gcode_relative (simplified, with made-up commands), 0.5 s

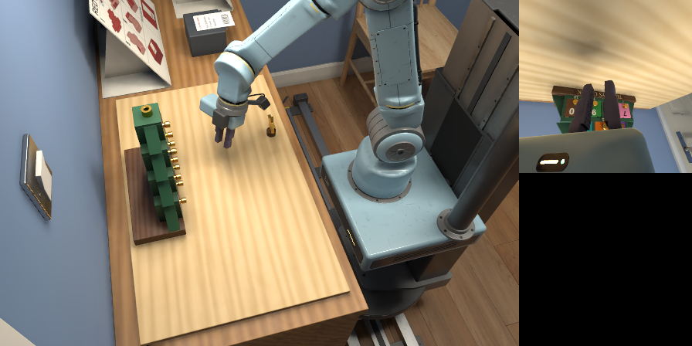R 448 -76 888, 23 17 -96, -57 82 1, 17. Camera 552 618 1678, -16 -59 -79, -97 25 0

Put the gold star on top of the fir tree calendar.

G91 G1 X-48.5 Y-21.7 Z12.2 A-3.6 B4.7 C18.3 S17.1
